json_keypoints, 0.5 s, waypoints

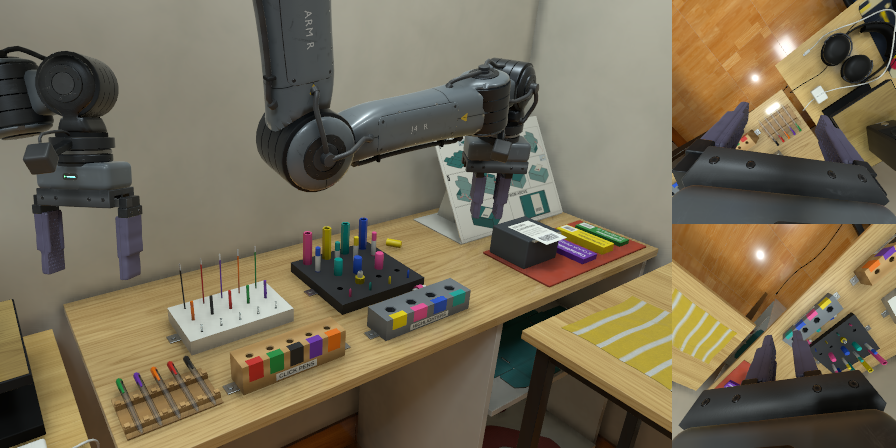R 354 -500 279, 5 1 -100, -15 99 0, 26. L -11 -13 306, -24 -6 -97, 4 100 -7, 94. Base. Camera -535 -400 624, 90 16 -40, 18 -98 2
{"right": {"points": [348.9, -501.6, 399.2, 357.8, -523.1, 279.3, 351.0, -477.6, 279.4]}, "left": {"points": [17.2, -5.6, 422.5, -8.8, 44.2, 302.1, -13.5, -69.4, 310.1]}, "base": [0.0, 0.0, 0.000]}

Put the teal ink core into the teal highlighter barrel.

{"right": {"points": [348.4, -501.8, 399.3, 357.5, -523.2, 279.4, 350.7, -477.8, 279.5]}, "left": {"points": [16.9, -6.0, 422.5, -9.0, 43.8, 302.1, -13.7, -69.8, 310.1]}, "base": [-3.1, -2.5, 0.295]}
